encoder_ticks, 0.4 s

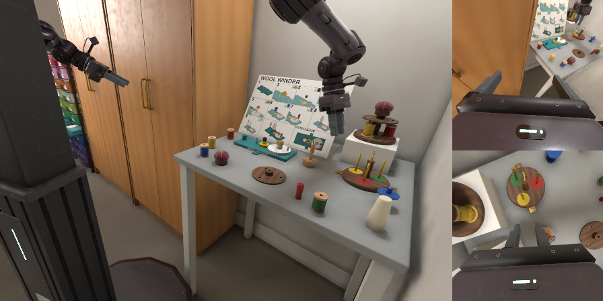R joints 32 44 -12 35 -61 -62 -17, 437 -611 129, -19 -28 -94, -82 57 0, 30. L joints -32 71 -17 115 -10 14 -139, 373 194 226, 49 -72 -49, -80 -59 8, 110. Torso joints 945. Base. Camera -342 -481 347, 87 29 -40, 33 -94 5
2417,2550,1915,2443,1359,1347,1851,30,1687,2858,1853,3358,1934,2212,464,110,945,0,0,2048

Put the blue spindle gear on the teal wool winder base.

2210,2684,1881,2642,1349,1426,1872,30,1689,2858,1852,3357,1932,2212,464,110,945,0,0,2048
